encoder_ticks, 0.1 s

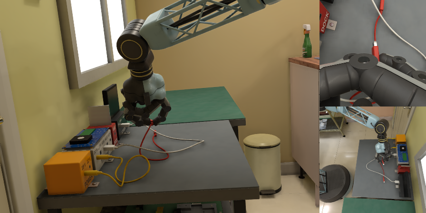R joints -32 97 -76 74 63 62 154, 819 -187 886, -13 -49 -86, -99 12 8, 3, tips 0 -8 163, 30 -54 60, 0 18 174, -30 -55 59. Torso joints 679. Camera 1006 782 1126, -22 -96 -20, -97 24 -10
1688,3149,1183,2890,2765,2758,3795,3,0,-8,163,30,-54,60,0,18,174,-30,-55,59,679

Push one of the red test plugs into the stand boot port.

1670,3091,1231,2991,2853,2647,3661,0,0,-3,160,30,-53,60,0,7,169,-30,-54,58,679
